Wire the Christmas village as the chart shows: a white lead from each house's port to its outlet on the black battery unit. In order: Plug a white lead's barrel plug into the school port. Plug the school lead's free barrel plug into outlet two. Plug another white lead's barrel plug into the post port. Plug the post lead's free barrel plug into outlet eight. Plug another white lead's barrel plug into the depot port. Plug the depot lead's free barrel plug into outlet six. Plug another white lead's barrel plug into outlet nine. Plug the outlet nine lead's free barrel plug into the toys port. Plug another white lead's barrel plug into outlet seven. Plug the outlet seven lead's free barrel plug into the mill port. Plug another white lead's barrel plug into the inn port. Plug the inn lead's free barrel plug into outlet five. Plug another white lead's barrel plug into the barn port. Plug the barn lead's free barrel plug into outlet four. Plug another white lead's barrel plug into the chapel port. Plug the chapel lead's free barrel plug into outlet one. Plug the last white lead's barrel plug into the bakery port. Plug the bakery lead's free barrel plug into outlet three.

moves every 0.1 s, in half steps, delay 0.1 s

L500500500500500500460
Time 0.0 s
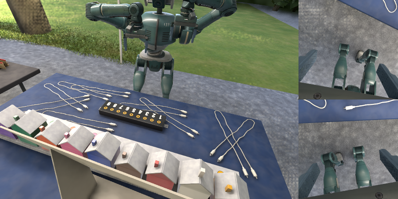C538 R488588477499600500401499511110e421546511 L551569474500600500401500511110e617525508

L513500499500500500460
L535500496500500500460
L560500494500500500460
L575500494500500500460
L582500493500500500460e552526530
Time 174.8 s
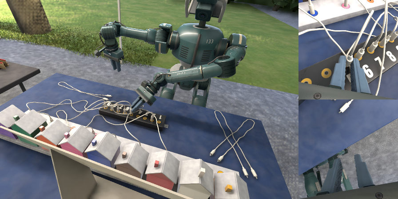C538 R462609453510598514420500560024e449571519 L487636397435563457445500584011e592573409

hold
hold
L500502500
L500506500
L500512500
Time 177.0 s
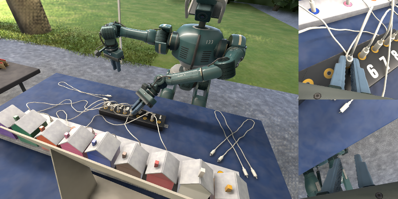C538 R462609453510599514420500560024e449571519 L487638397435563457445500584011e592576409

R472508490510526493500 L502496501
R461512485514536489500 L517482510
R453514482514542484500 L532460521
R450516480513546482500 L537432525502498496500e527440488
R450516480513548482500 L537414525505494493500e527424494
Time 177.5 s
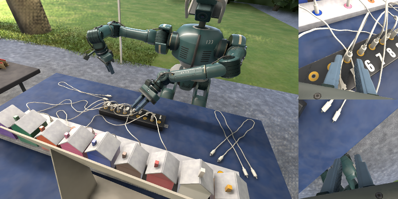C538 R452612448528594518445500583024e449569513 L493630400436564457445501583024e597568407

R450516480511546481500 L543408517509490491500e529424498
R450518480509546480500 L554412506511488485500e538426499
R452524479506548481500 L576434492512488483500e556438492
R457528479504548480500 L596462481514488484500e573456484
R463536479503546479500 L607484471514486484500e581472481
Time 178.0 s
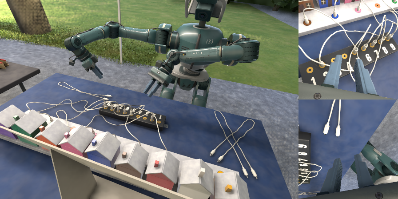C538 R439618443553585507486500599024e449568504 L511611400448575458437500577024e610551405

R471544481501546478500 L610494468514486484500e584480483
R483550484498546479500 L610500470514486484500e584486487
R495552487496546481500 L610500470515486485500e585490492
R502548490495542482500 L610502470515486485500e586494494
R508542492494536484500 L610502468515486485500e586498499
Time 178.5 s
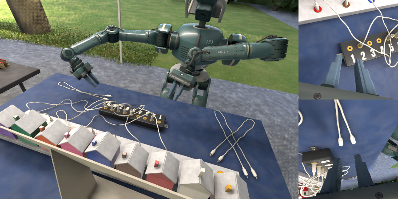C538 R435631438567572481528500596024e448574503 L541610392465586462427500569024e633548402

R509536495496522489500 L610500468515486485500e586500503
R508530497499510497500 L610500470516488488500e586504508
R505516498e499510506 L610502468514490489500e588506513
R502506501 L610502468510492491500e590512518
R499502502500500500500 L607500471507494494500e596516525
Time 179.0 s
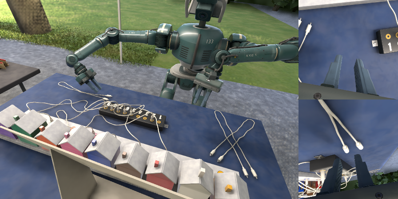C538 R437637437567569472538500592024e448577507 L570610383477593470421500561024e658549404

L607500471e595522531
L608502469e592522539
L605500470
L605500470
L603500471
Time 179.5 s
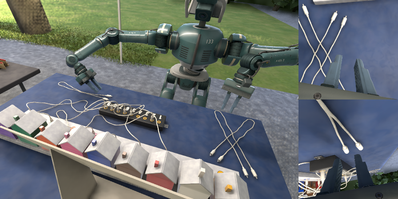C538 R437637438567569472538500592024e448578507 L599610375478593471420500560024e682556415

L595502472
L582500477
L560500483e534512532
L542500488
R500500500 L523500493
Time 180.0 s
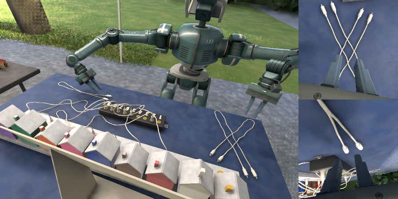C538 R437637438567569472538500592024e448577507 L619610370479593471420500560024e694562425

hold
hold
hold
R511502494
R524508486
R531512479
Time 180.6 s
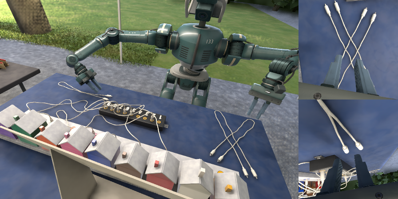C538 R438637437567569472538500592024e448577507 L620610369479593471420500560024e695562426

R537516477
R533522480500498500500
R524526486
R512526492
R504522495
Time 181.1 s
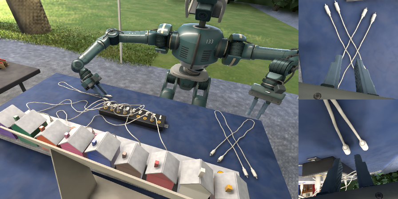C538 R446643432568569473537500593024e448579506 L620610369479593471420500560024e695562426

R501518498
R500514500
R499510502
R500508500
hold
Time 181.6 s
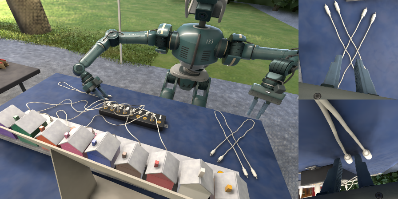C538 R447647432568568473537500593024e448580504 L620610369479593471420500560024e695562426

hold
hold
R500502500
R500504500
R499508502
R500500500
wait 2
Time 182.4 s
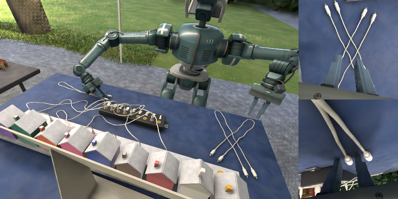C538 R447647431568568473537500593024e448580504 L620610369479593471420500560024e695562426

hold
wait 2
R500500500500500500476
R502500501
hold
R500498500
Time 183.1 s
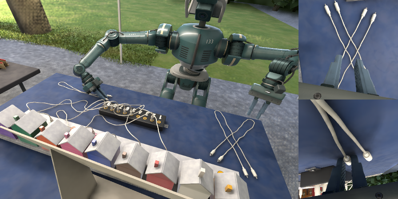C538 R447647432568569473537500593011e448580504 L620610369479593471420500560024e695562426

R500486500
R501472498499498502500
R501454498504492511500
R500440500509486519500
R500422500511480529500
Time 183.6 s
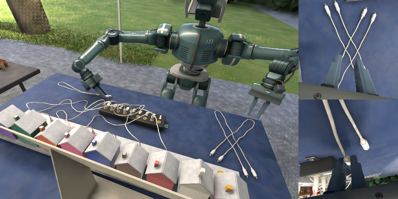C538 R447638431563574478532500595010e448577507 L620610369479593471420500560024e695562426

R501410498511476535500
R499404493509476539500
R493406482508474541500e503462473
R483420455507472543500e508450438
R474442430505474544500
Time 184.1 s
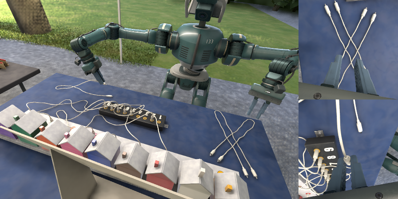C538 R445614427534594496509501600010e449567501 L620610369479593471420500560024e695562426

R467468411502474545500
R463488401499472546500
R461498395497472547500
R461502395495472546500
R460502393492470547500e544488417
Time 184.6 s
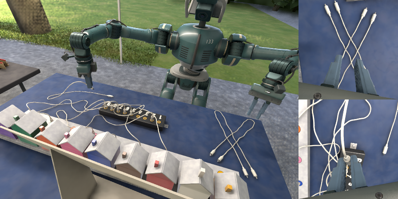C538 R436609401493600499484500599010e457560475 L620610369479593471420500560024e695562426

R458504392488470547500e542494425
R458508392486470546500e542508435
R459522396484470545500e536520448
R466548415482470545500e515528472
R473572438480472541500e493534495
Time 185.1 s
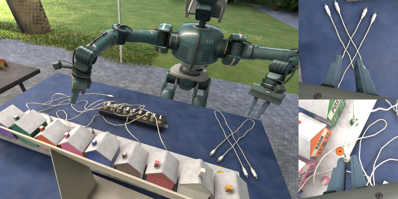C538 R426613374455587480458499591010e467562458 L620610369479593471420500560024e695562426

R485584465480474535500e479532517
R495582487483478528500
R501564498489486515500
R501548503495494507500
R500524500
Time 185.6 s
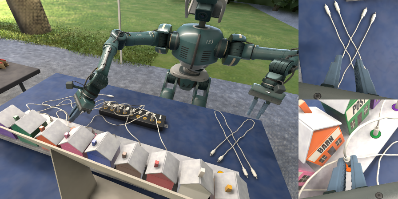C538 R424631369443573462445500583010e463569462 L620610369479593471420500560024e695563426

R499510502
hold
hold
hold
R502508495
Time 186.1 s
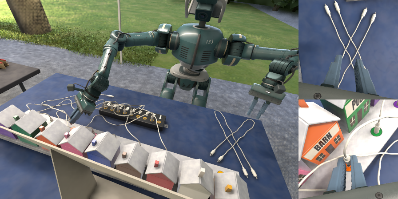C538 R424632369443573462445500583010e463570462 L620610369479593471420500560024e695563426

R502516490
R501520492
R502518496
R500516500
R502516501
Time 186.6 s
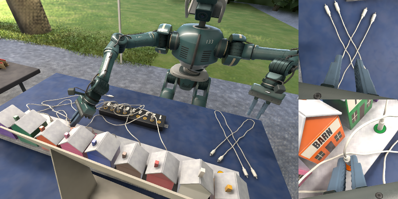C538 R425636367443573462445500583010e464573460 L620610369479593471420500560024e695563426

R501518503501500498500
R499516502
R501518503502500496500
R500522504
R500526504503500497500
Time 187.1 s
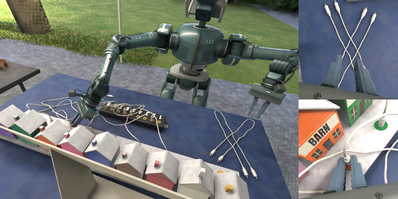C538 R425639367443573461445501583010e464574459 L620610369479593471420500560024e695563426

R500528504
R500530504
hold
R500524504
R500522504
R501516503e504500495
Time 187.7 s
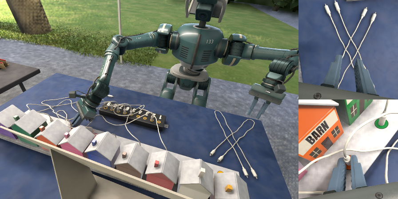C538 R425640367443572461445501583010e465575459 L620610370479593471420500560024e695563426

R501508503503500499500e502494495
R500502500
R501496498502500501500
hold
hold
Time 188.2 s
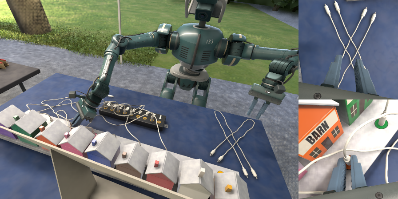C538 R425640367443573462445500583010e465574459 L620610369479594471420500560024e695562426

R501496498498500499514
hold
hold
R499500502
R501498503
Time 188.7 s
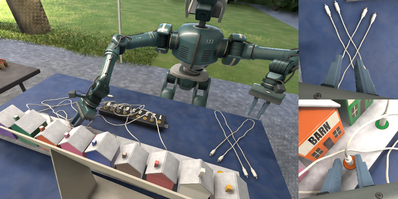C538 R425639367443573462445501583024e465574459 L620610369479593471420500560024e695562426

R513480510
R527460518
R532434521504504495500
R532416521508510486500
R526408525516516474500e505452509
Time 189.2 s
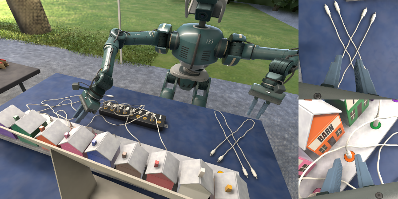C538 R431626372445576466448501585024e462565464 L620610369479593471420500560024e695562426

R520412535520520465500e512454499
R516430557520524459500
R515452585520524454500
R509476603517526453500
R505492607517526453500
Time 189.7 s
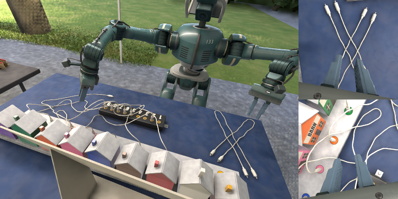C538 R435609390472595489467501594024e460558471 L620610369479593471420500560024e695563426

R504500609515526452500e469506561
R504502609512524453500e469510569
R502502608510524454500e470518572
R504502605506524452500e474520574
R504502605504526451500
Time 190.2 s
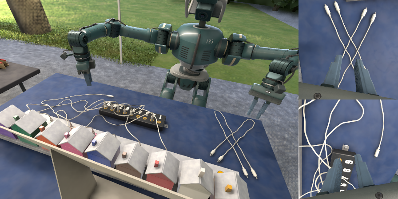C538 R435609419514599500489501599024e452561490 L620610369479593471420500560024e695562426

R505508603503524453500
R508526595501524452500
R514546583501524454500
R517568560498524455500
R519582532494522458500
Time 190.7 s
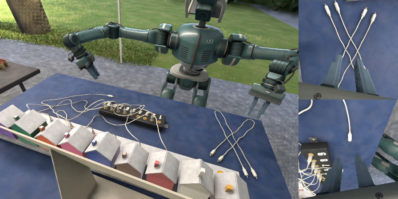C538 R438618442553584493512501599024e448572510 L620610369479593471420500560024e695562426

R517584512493520462500
R514572502494518469500
R512556499496512481500
R508540497498504490500
R503520497
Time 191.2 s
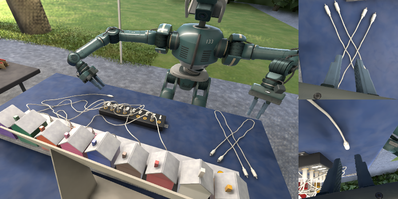C538 R442636443571568482524500597024e448577509 L620610369479593471420500560024e695562426

R500506500
hold
hold
R512502497500502500500
R526506492
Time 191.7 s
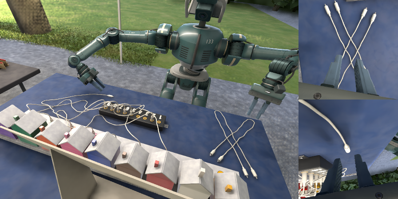C538 R443637442571568482525500597024e448578509 L620610369479593471420500560024e695562426

R536512488500502500500
R541516487500502500500
R535522489
R523524493500502500500
R512526497
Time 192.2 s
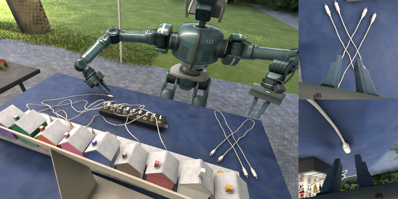C538 R451642440571568481526500596024e448578512 L620610369479593471420500560024e695562426

R505524498
R500518500e499496493
R500514500
R500510500
R500510500
